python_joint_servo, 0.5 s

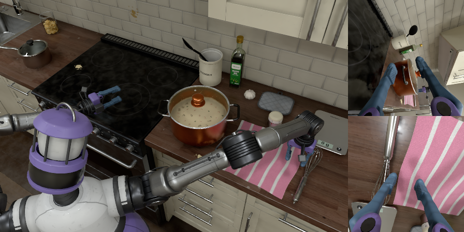R joints 18 128 -75 63 -31 72 -23, 101 -823 58, 0 0 -100, 72 70 0, 43. L joints 113 10 -111 92 -33 -13 -128, 542 -182 187, 40 -91 -9, -5 -11 99, 46. Torso joints 145. Camera -495 -273 1056, 69 -10 -72, -22 -97 -7
right.servo_j([0.311, 2.238, -1.303, 1.105, -0.540, 1.257, -0.401])
right.gripper.move(0.043)
left.servo_j([1.964, 0.181, -1.937, 1.601, -0.577, -0.234, -2.233])
left.gripper.move(0.046)
torso.move(0.145)

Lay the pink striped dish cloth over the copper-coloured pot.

right.servo_j([0.326, 2.214, -1.344, 1.210, -0.556, 1.133, -0.369])
right.gripper.move(0.038)
